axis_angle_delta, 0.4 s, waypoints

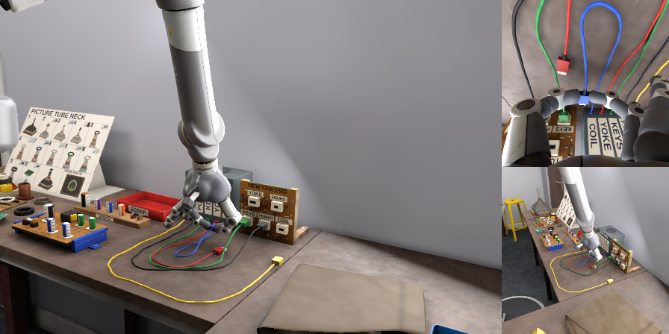R 628 -24 44, 26 12 -96, -26 96 5, 13, tips 0 -21 158, 30 114 165, 0 16 160, -30 100 175. Base. Camera -124 -789 465, 74 63 -23, 66 -75 3

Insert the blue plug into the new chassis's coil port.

position: 2.3 -4.5 3.6; rotation: 0.25 0.53 0.81 2.2; gripper: 0.0; thumb: 0.0 1.4 -0.7; index: 0.0 -1.3 0.9; middle: 0.0 -2.2 -1.3; ring: 0.0 -0.3 0.1
base: 0.0 0.0 0.0
